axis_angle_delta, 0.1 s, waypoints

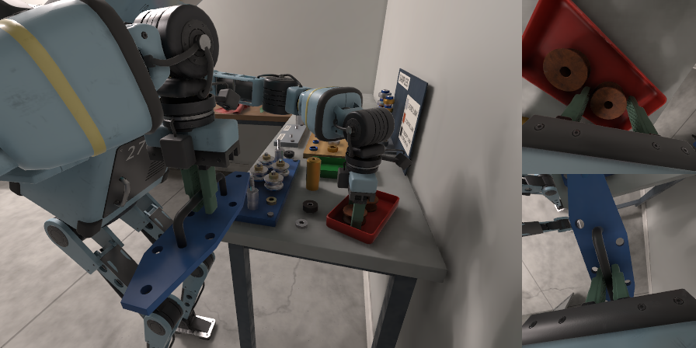R 391 -253 170, 0 2 -100, 100 -1 0, 12. L 623 -9 16, 0 0 -100, 8 -100 0, 62. Base. Camera 569 -535 374, -27 85 -45, 96 28 -4

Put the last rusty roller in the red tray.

right position: 0.0 0.0 0.4; rotation: -0.30 0.95 0.10 0.5; gripper: 0.0
left position: 0.0 0.1 1.2; rotation: -0.55 -0.70 0.46 0.2
base: 0.0 0.0 0.0
